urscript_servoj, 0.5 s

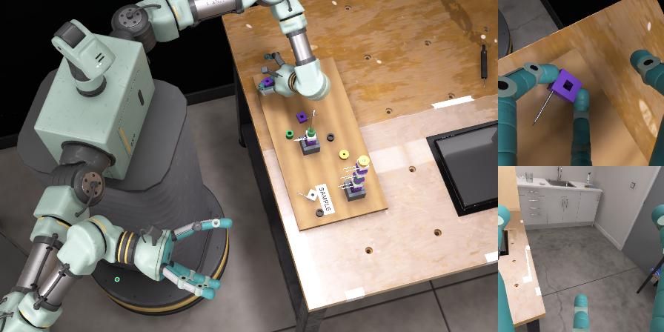R joints 32 95 18 141 -138 75 -31, 420 -372 563, 100 3 -7, 0 -94 -34, 142, tips 0 -82 147, 71 41 147, -71 41 147. L joints 92 39 -127 93 145 -122 33, 364 359 58, -59 41 -70, -28 70 65, 55, tips 0 62 147, 29 -17 146, -9 -5 147. Torso joints 429. Camera 583 -677 1749, -12 40 -91, 97 23 -2
servoj([0.5602, 1.6653, 0.3064, 2.4594, -2.4108, 1.3127, -0.5396]) # right
rq_move(0) # right
set_thumb([0.000, -0.082, 0.147]) # right
set_index([0.071, 0.041, 0.147]) # right
set_middle([-0.071, 0.041, 0.147]) # right
servoj([1.6095, 0.6776, -2.2170, 1.6211, 2.5323, -2.1210, 0.5674]) # left
rq_move(157) # left
set_thumb([0.000, 0.062, 0.147]) # left
set_index([0.029, -0.017, 0.146]) # left
set_middle([-0.009, -0.005, 0.147]) # left
set_torso([0.429])

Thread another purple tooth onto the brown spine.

servoj([0.5611, 1.6615, 0.3046, 2.4611, -2.4141, 1.3155, -0.5412]) # right
servoj([1.7285, 0.7312, -1.9453, 1.9392, 2.3621, -2.1882, 0.2980]) # left
rq_move(185) # left
set_thumb([0.000, 0.062, 0.146]) # left
set_index([0.021, -0.014, 0.144]) # left
set_middle([-0.003, -0.007, 0.145]) # left
set_torso([0.430])
